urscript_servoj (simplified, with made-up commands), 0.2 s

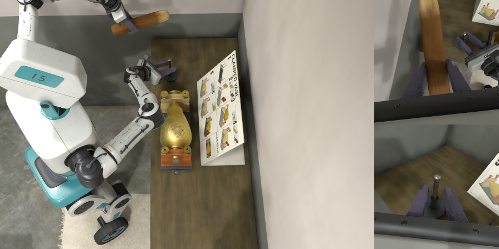R joints 85 -12 -117 70 30 -64 106, 623 125 84, 83 9 -55, 11 -99 0, 36. L joints 118 57 -101 101 -84 80 30, 536 280 292, 37 -9 -93, -23 -97 0, 46. Torso joints 350. Base. Camera 48 -781 1769, 25 33 -91, 82 -58 2
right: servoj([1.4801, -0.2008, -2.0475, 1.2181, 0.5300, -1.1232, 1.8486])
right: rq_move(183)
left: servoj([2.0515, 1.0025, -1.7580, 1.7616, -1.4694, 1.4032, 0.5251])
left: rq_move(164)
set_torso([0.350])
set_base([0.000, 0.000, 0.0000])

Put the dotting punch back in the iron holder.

right: servoj([1.5048, -0.1854, -2.0300, 1.2754, 0.5383, -1.1599, 1.8515])
left: servoj([2.0542, 1.0058, -1.7564, 1.7674, -1.4711, 1.4026, 0.5281])
left: rq_move(183)
set_base([0.000, 0.000, -0.0001])
